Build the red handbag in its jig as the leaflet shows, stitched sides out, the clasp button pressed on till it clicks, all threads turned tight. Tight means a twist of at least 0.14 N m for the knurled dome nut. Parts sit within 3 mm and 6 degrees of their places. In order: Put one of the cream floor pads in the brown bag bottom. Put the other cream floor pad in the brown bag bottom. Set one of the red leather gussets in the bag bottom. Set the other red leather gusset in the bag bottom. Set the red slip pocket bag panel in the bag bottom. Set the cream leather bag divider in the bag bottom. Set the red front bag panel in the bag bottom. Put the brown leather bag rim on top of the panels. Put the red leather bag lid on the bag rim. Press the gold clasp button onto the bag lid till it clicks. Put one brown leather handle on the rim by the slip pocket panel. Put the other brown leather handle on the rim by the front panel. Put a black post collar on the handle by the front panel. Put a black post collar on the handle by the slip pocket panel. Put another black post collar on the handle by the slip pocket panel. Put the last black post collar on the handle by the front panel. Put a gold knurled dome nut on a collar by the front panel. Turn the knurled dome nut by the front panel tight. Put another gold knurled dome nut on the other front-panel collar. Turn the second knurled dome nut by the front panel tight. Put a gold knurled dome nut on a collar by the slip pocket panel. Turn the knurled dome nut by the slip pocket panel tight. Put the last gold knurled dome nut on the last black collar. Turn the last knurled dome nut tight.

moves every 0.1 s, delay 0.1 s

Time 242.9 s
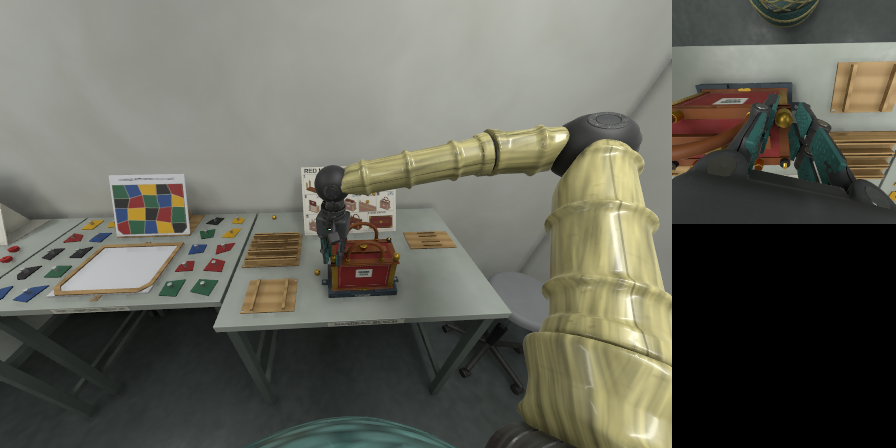C536 R497615370501600500400501506025e613532354

R499500500500449500500
R500500500500449500500e503512503
R500500500500449500500
R500500500500459500500
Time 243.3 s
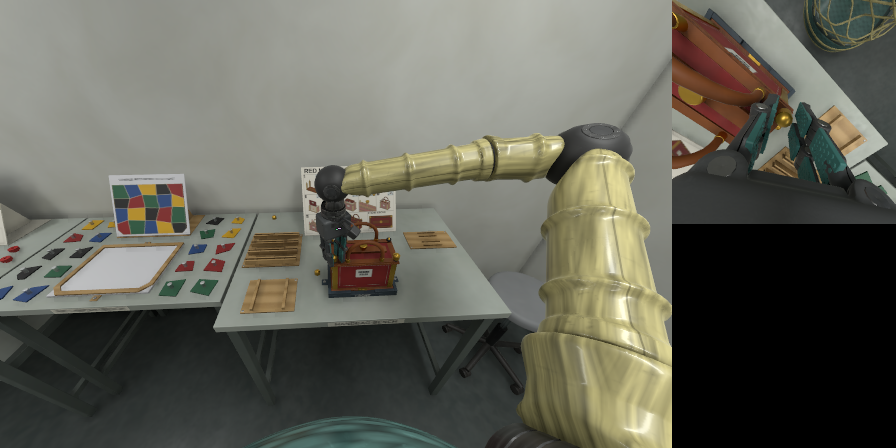C536 R497615371501600500419501442025e614536355

R499500499500479500500e501507502
hold
hold
hold
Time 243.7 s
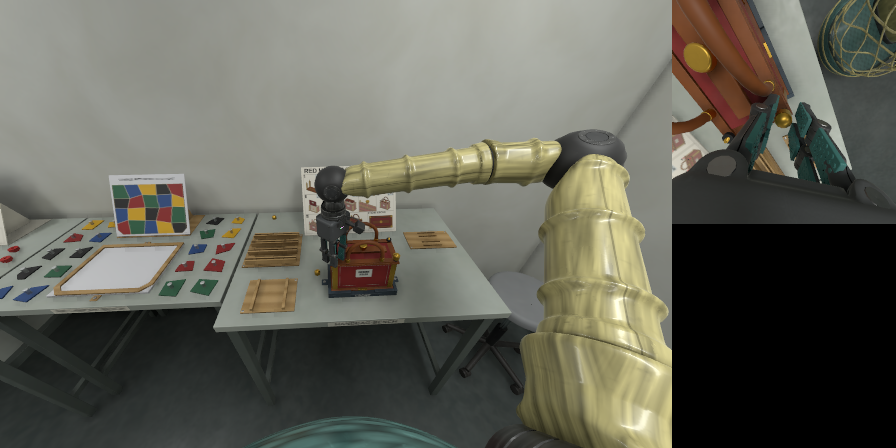C536 R497616370501600500438501421025e614539356

R499499500500522500475
R499500500500543500500
R500500500500551500500e499490497
R500500499500551500500
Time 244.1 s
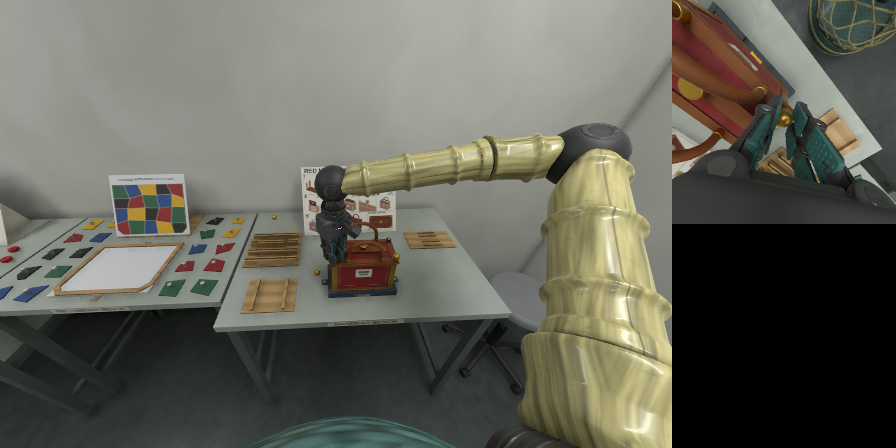C536 R497616371501600500408501462017e614535355

R500500499500551500500e498491497
R500500499500552500500
R499500499500552500500e498489497
R499500499500551500500
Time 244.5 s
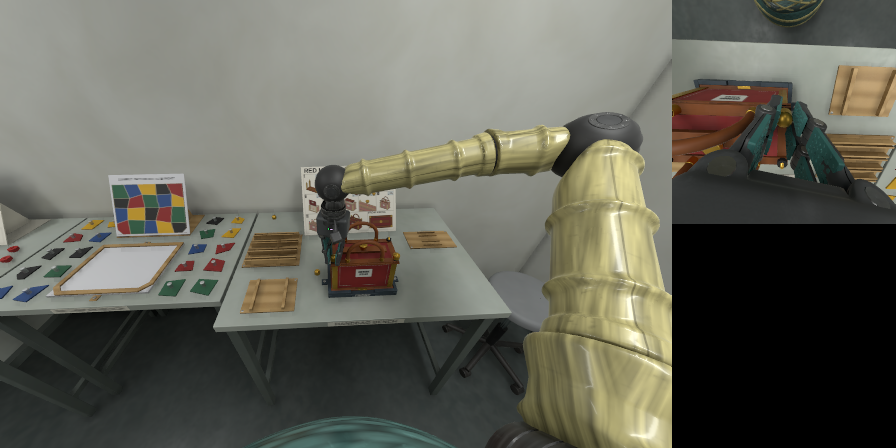C536 R497615371501600500407501538017e613530353

R499500500500551500500e496489497
R499500500500552500500
R499500500500552500500e496488497
R499500500500551500500
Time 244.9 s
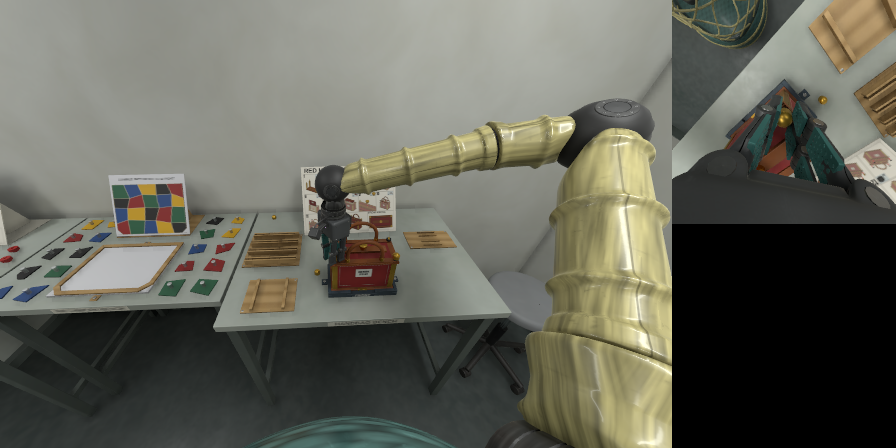C536 R497615371501600500452500588017e611526352

R499500500500551500500e495488496
R499500500500551500500
R499500500500552500500e494486496
R499500500500552500500
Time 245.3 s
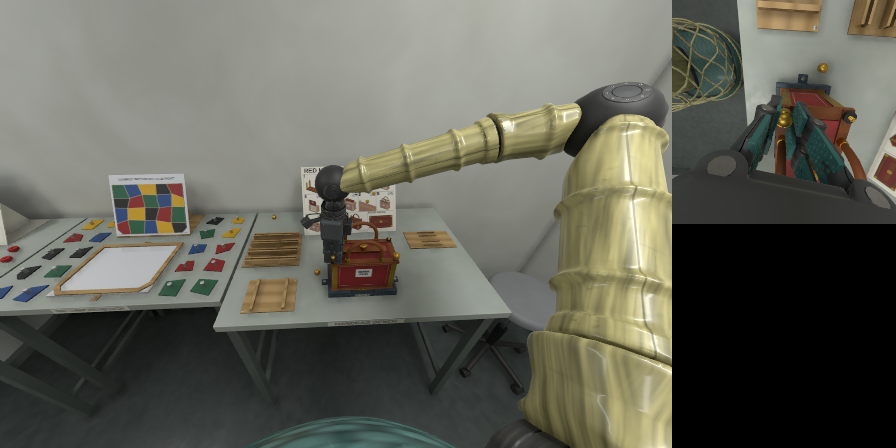C536 R497616371501600500537500593017e609519350

R499500500500552500500e492485495
R499500500500552500500
R499500500500553500500e491483494
R499500500500554500500e490483494
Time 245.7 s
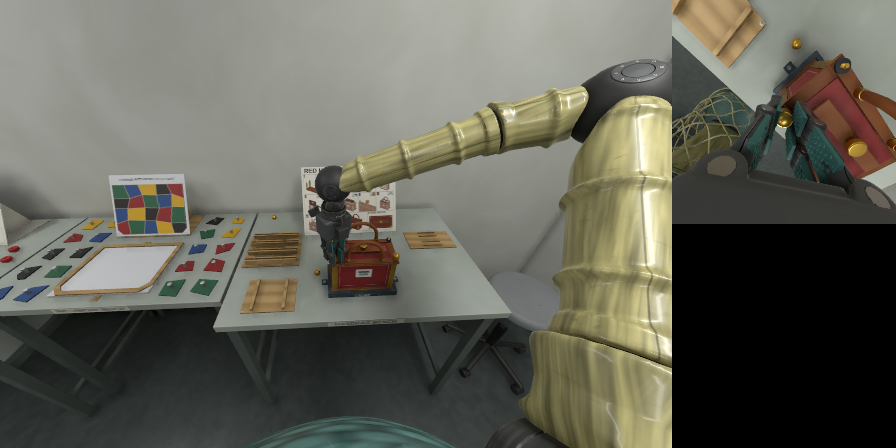C536 R497616370500600500587500548017e606513348

R499500500500554500500
R499500500500554500500e487480492
R499500500500554500500
R499500500499554500500e484478490
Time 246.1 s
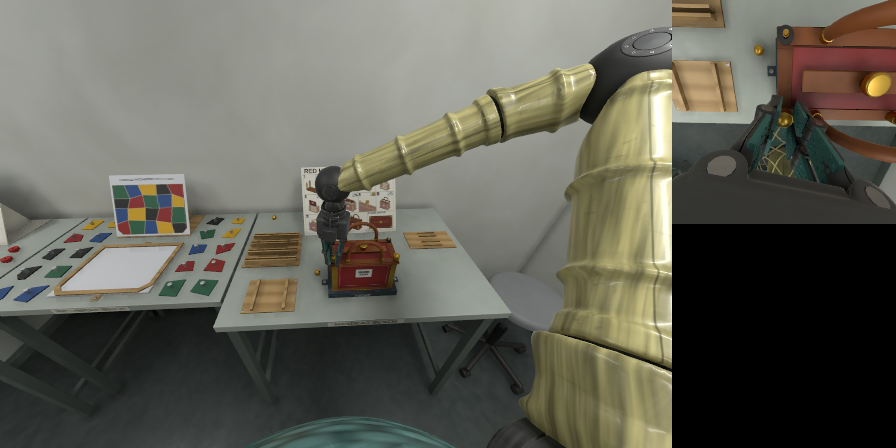C536 R497616370500600500595500469017e602505345

R499500500500554500500e483478490
R499500500500554499500
R499499500500554500500e478474486
R499499500500554500500e477475485
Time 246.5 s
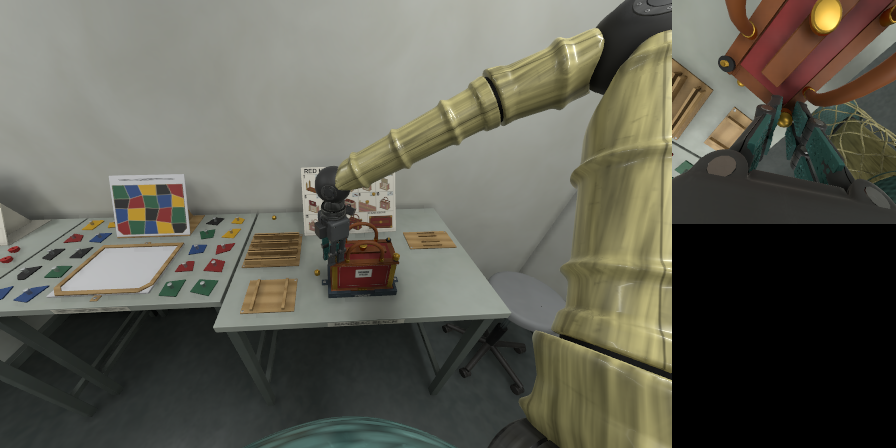C536 R497616370500600500542499409017e594495340

R499499500500547500500e477477487
R499499500500527500500
hold
hold
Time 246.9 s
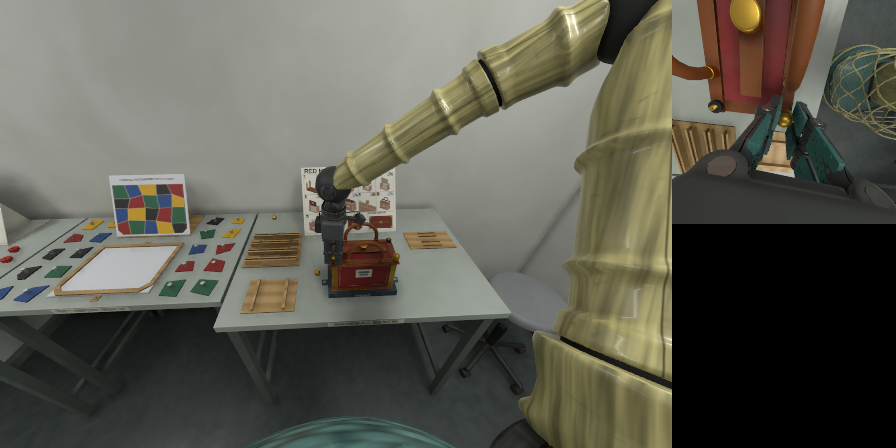C536 R497616371500600500489500401017e586486335

hold
hold
R499499500500477500510e512512507
R499499500500455500508e522524514
R500500500500447500500e525528516
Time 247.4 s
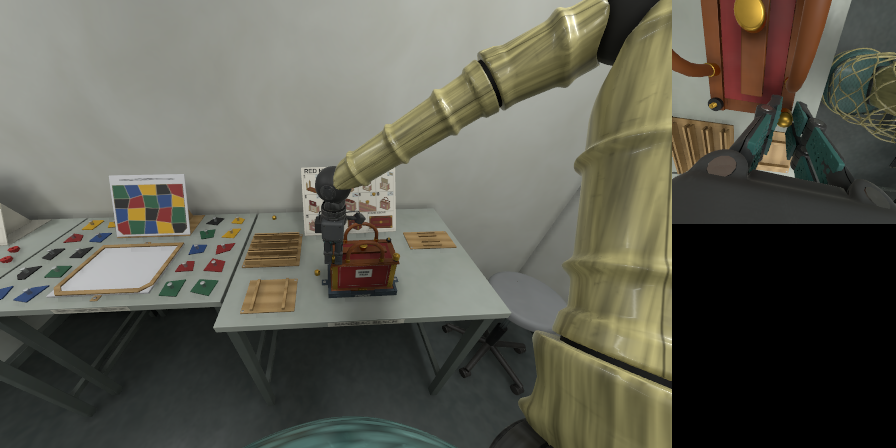C536 R497616371500600500502500400021e588487336

R500501500500447500500e522527515
R499501499500447500500e520526513
R499500499500447500500e518525512
R500500500500447500500e516524511
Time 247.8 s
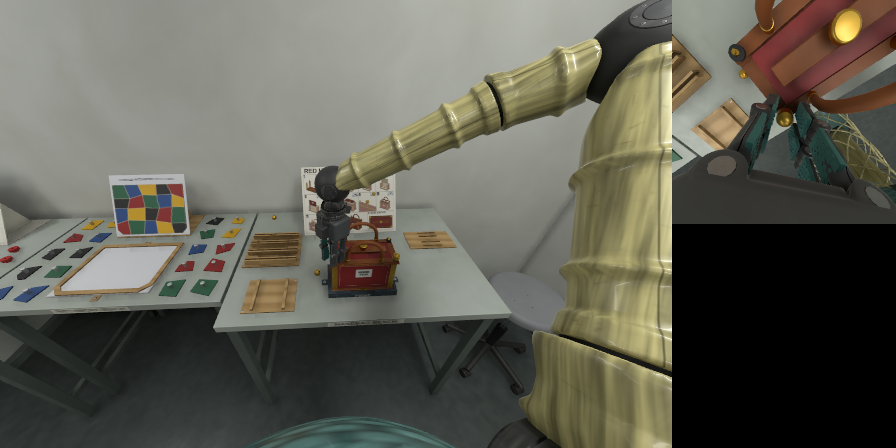C536 R497616370501600499573499432025e597499342

R500500500500447500500
R500500500500447500500e512521509
R500500499500447500500e512522509
R500501500500447500500e510521508
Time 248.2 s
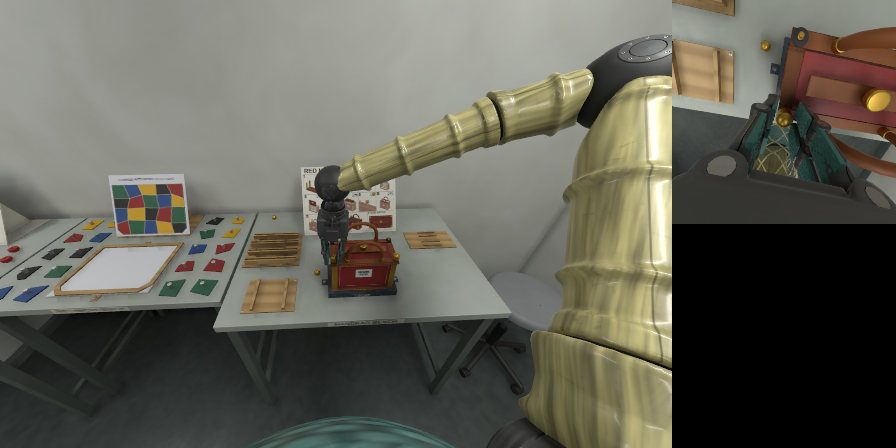C536 R497616370501600500600499506025e603508346

R500501500500447500500
R499500500500447500500e508517507
R499499499500447500500e508518507
R500500500500447500500
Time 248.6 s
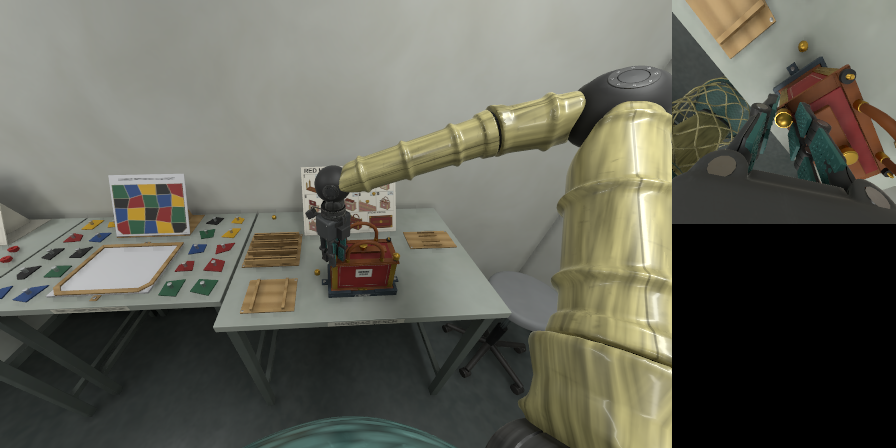C536 R497616370501600500565500576025e607516349

R500501500500447500500e506516505
R499500499500447500500
R500500500500447500500e506515505
R500500500500448500500
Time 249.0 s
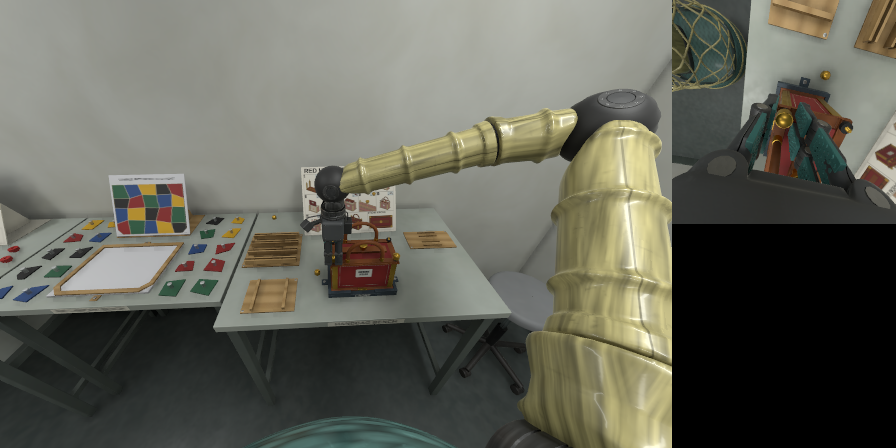C536 R497616370501600500481500598025e611525352

R500500500500449500500e505514504
R500500499500449500500
R499500500500449500500e504514504
R499500500500449500500
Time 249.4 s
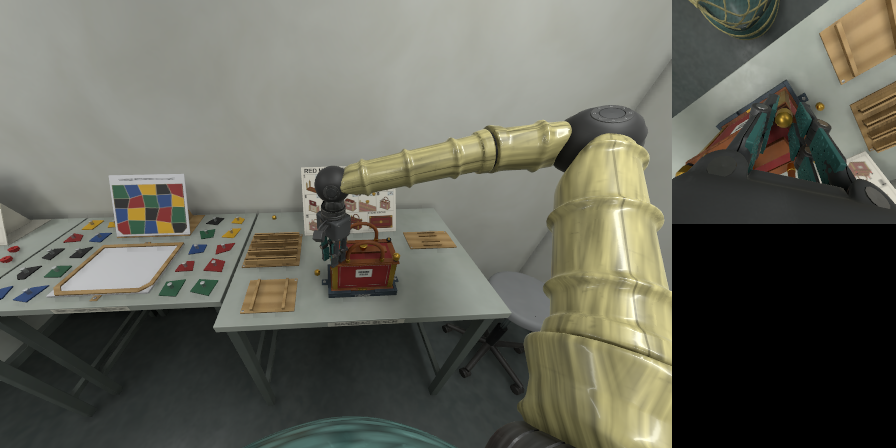C536 R497616370501600500417501556025e612530354

R500500500500450500500e503512503
R500500499500450500500
R500500499500449500500e505510502
R499500500500449501500
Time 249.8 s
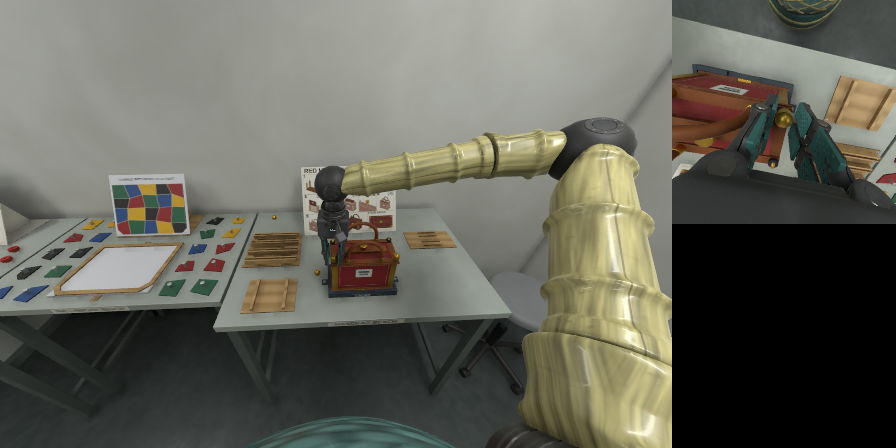C536 R497616370501600500400501493025e613534354

R500500500500450500500e502512503
R500500500500461500500
R499500500500481500500
hold
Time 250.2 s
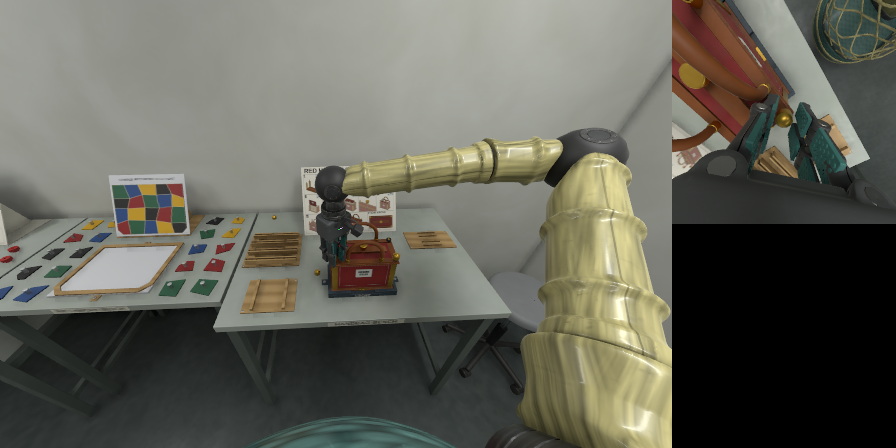C536 R497616370500600500431500428025e614538355

hold
hold
R500500499500521500475
R500500499500543500500e499492498
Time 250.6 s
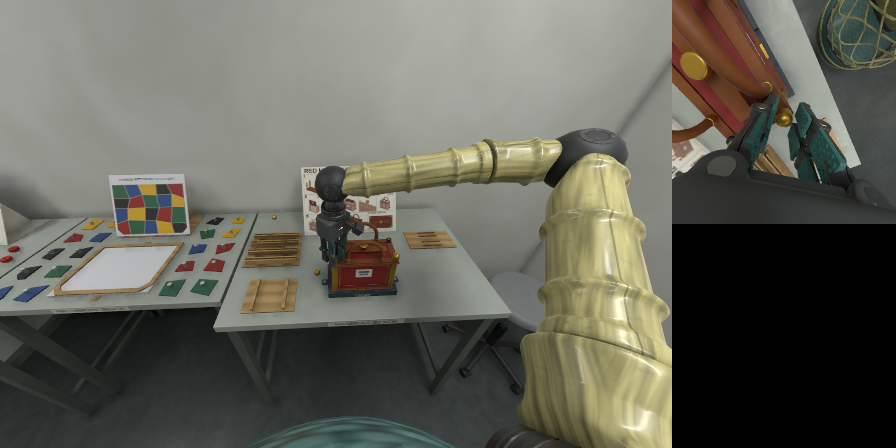C536 R497616371500600500431500427025e614538356

R500499499500550500500
R500499500500551500500e498490497
R500499500500551500500
R499499500500550500500e497491498
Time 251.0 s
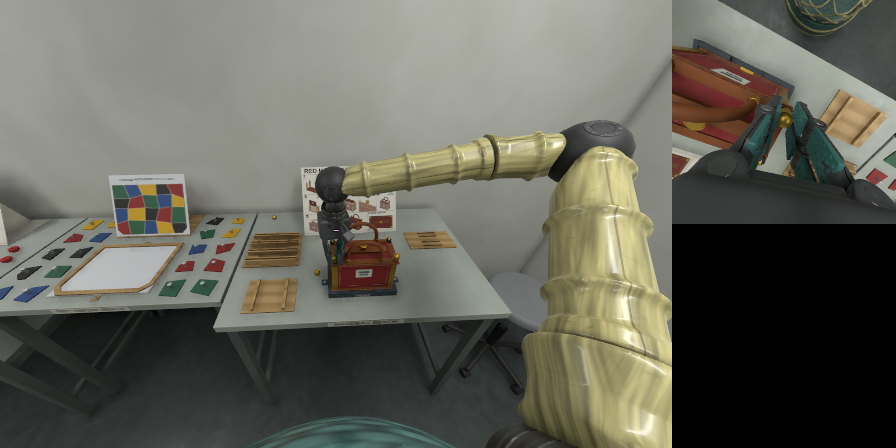C536 R497616370501600500401501488017e614534354

R499499500500550500500
R499499500500551500500e497489497
R499499500500551500500
R499499500500551500500e496489497
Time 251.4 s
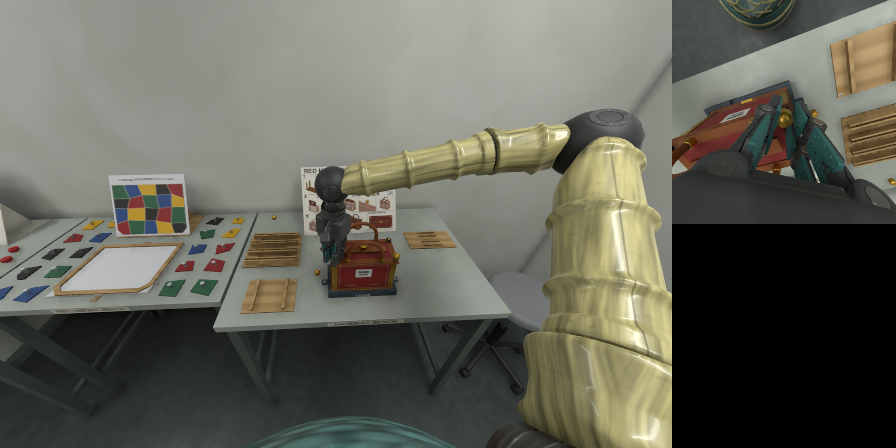C536 R497616371501600500426500568017e612528353

R499499500500551500500
R499499500500552500500e495487496
R499499500500553500500
R499499500500553500500e495486496
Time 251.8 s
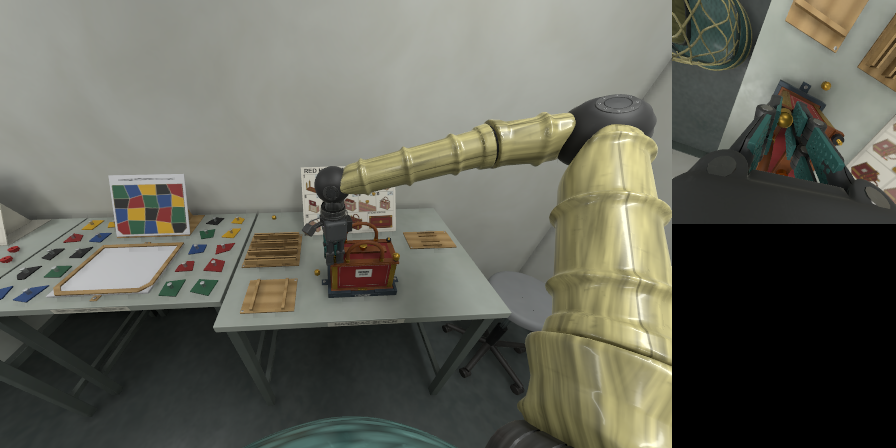C536 R497616371501600500485500599017e610524352

R499499500500553500500
R499499500500553500500e493485495
R499499500500553500500
R499499500500553500500e492483494
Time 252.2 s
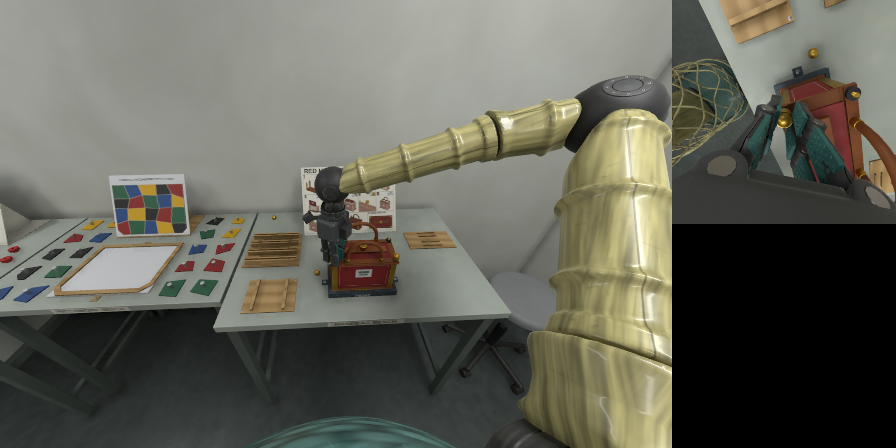C536 R497616370501600500561500579017e608517350

R499499500500553500500
R499499500500553500500e491482493
R499499500500553500500
R499499500500553500500e488481492
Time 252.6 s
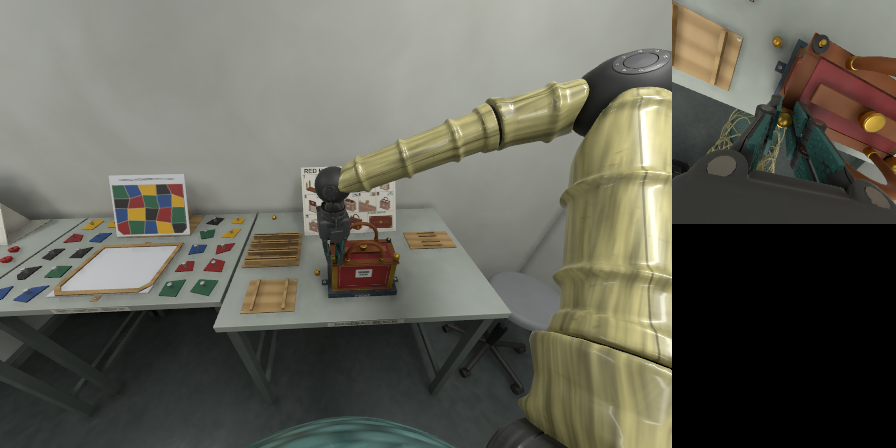C536 R497616370501600500600499501017e603507346

R499499500500553500500
R499499500500554500500e485478490
R499499500500554500500e484478489
R499499500500553500500e481476488
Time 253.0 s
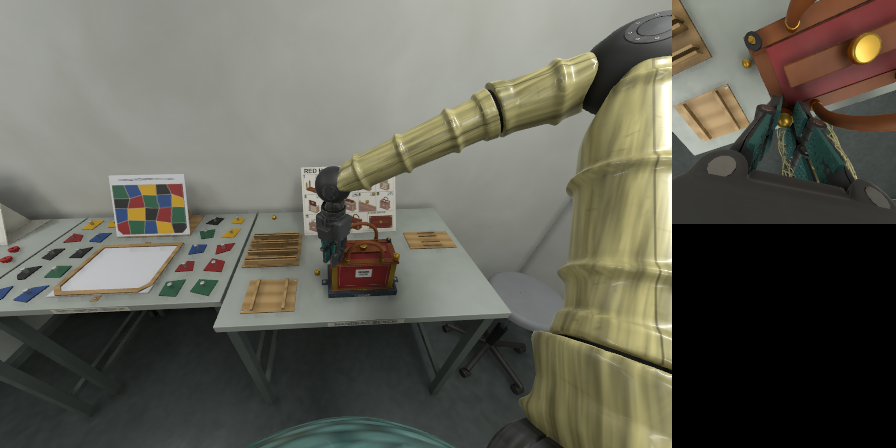C536 R497616371500600499577499436017e598500343

R499499500500553499500e479475487
R499499500500553499500
R499499500500541500500e480479488
R499499500500519500500
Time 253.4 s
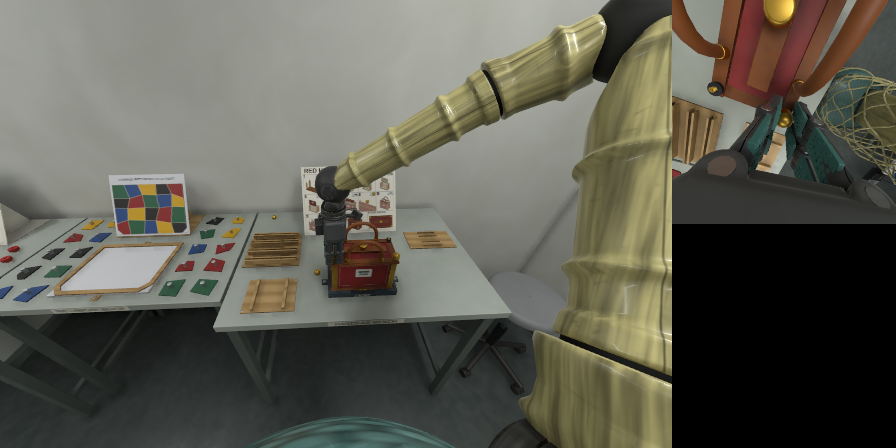C536 R497616370501600500499500400017e588487336

R499499500500505500500
hold
hold
R499499500500477500510e512512507
